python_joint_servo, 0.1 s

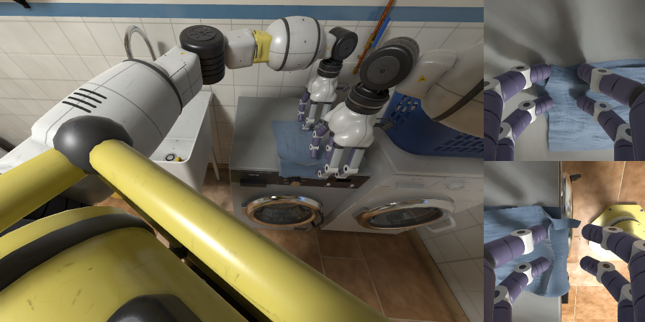R joints 102 17 -92 98 -78 90 50, 617 -12 921, -1 0 -100, -86 -52 1, 55, tips 29 -41 235, 29 40 234, -29 39 235, -29 -40 234. L joints 98 12 -99 57 -79 89 -105, 884 129 875, -1 0 -100, -85 -52 1, 41, tips 29 32 235, 29 -34 234, -29 -32 234, -29 35 235. Torso joints 536. Camera 134 42 1395, 52 34 -78, 55 -84 0
right.servo_j([1.775, 0.300, -1.608, 1.715, -1.370, 1.568, 0.868])
right.gripper.move(0.055)
right.move_thumb(0.029, -0.041, 0.235)
right.move_index(0.029, 0.040, 0.234)
right.move_middle(-0.029, 0.039, 0.235)
right.move_ring(-0.029, -0.040, 0.234)
left.servo_j([1.714, 0.215, -1.728, 0.994, -1.381, 1.546, -1.828])
left.gripper.move(0.041)
left.move_thumb(0.029, 0.032, 0.235)
left.move_index(0.029, -0.034, 0.234)
left.move_middle(-0.029, -0.032, 0.234)
left.move_ring(-0.029, 0.035, 0.235)
torso.move(0.536)

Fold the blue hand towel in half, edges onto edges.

right.servo_j([1.789, 0.289, -1.598, 1.689, -1.358, 1.585, 0.857])
right.gripper.move(0.060)
right.move_thumb(0.029, -0.043, 0.235)
right.move_index(0.029, 0.043, 0.235)
right.move_middle(-0.029, 0.043, 0.235)
right.move_ring(-0.029, -0.043, 0.234)
left.servo_j([1.712, 0.220, -1.729, 1.002, -1.386, 1.537, -1.827])
left.move_thumb(0.029, 0.032, 0.234)
left.move_middle(-0.029, -0.034, 0.234)
left.move_ring(-0.029, 0.032, 0.234)
